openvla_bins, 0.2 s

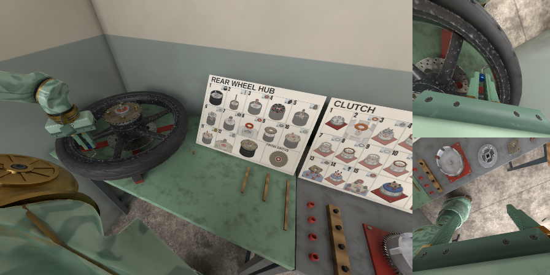R 522 251 16, 0 70 71, 82 40 -40, 110. L -414 26 550, -1 70 71, -92 28 -29, 11. Base. Head 35 45. Camera 530, 0 -71 -71

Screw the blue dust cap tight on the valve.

128 128 128 128 128 128 255 127 127 128 129 132 131 16 128 128 128 128 128
